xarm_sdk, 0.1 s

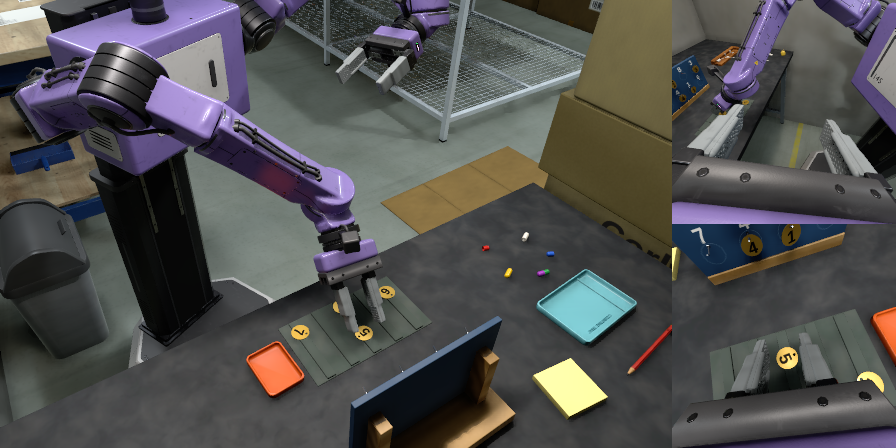R 644 -158 894, 59 -34 -73, -50 -87 0, 38. L 441 143 1139, -14 -92 -37, -97 21 -14, 94. Camera 904 -635 1554, -42 63 -65, 83 56 1
right.set_servo_cartesian([643.7, -158.0, 893.6, -179.7, -42.8, -30.3])
right.set_gripper_position(339)
left.set_servo_cartesian([440.5, 142.7, 1139.1, -159.3, -66.6, -121.2])
left.set_gripper_position(850)

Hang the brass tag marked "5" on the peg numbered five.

right.set_servo_cartesian([643.5, -157.8, 894.5, -179.7, -42.8, -42.3])
left.set_servo_cartesian([440.7, 142.6, 1139.2, -159.2, -66.6, -121.3])
